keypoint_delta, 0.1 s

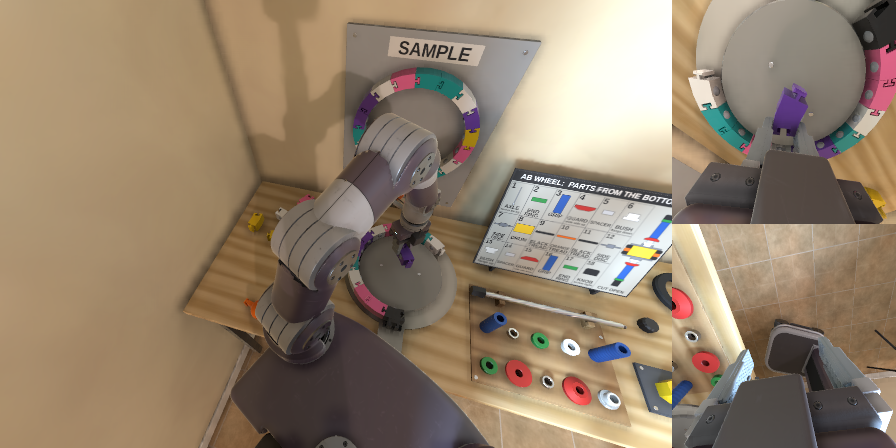R 457 660 -122, 0 100 0, -25 0 -97, 94. L 198 676 407, -1 100 0, -91 0 -41, 32. Base. Head 40 54. Camera 1496, 0 81 59, 100 0 0

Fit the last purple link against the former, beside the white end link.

R500500500 L561501508531501514474500487 E499500
